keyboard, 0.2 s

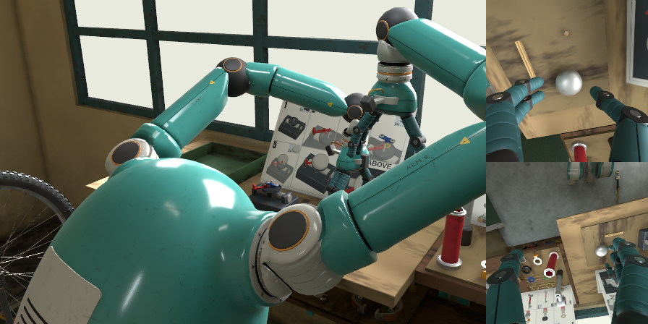R 263 321 851, 0 100 0, -68 0 74, 126, tips 0 -75 146, 12 74 147, -12 74 147. L 249 518 1073, -1 100 0, 82 1 58, 68, tips 0 43 146, 12 -42 147, -12 -42 147. Base. Camera 603, -1 35 94, 100 3 0

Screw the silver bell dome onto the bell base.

L> d10 f5 s6 q5
